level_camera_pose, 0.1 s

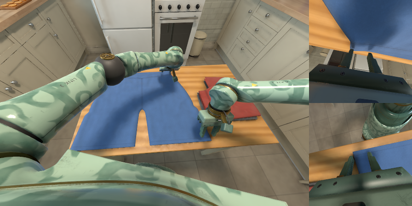R 234 454 126, 3 93 -38, -100 0 -7, 42. L 78 457 538, -6 82 57, -100 -1 -8, 42. Base. Camera 498, 0 85 53, 100 0 0
R558614281503593462400500493042 L519614384494582557400499492042 B500500500

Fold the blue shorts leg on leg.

R558615281 L519615385494582557400499492042
